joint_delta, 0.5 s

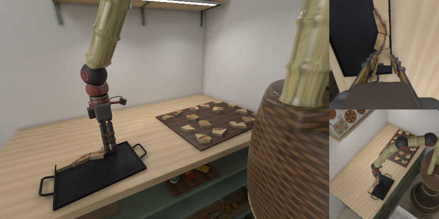R joints -66 50 29 67 0 34 -52, 308 616 40, 0 0 -100, 88 47 0, 41. Torso joints 410. Base. Camera -232 392 385, 93 -1 -36, -3 -100 -5

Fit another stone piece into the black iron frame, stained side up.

R501515482508501495498495 B500500500
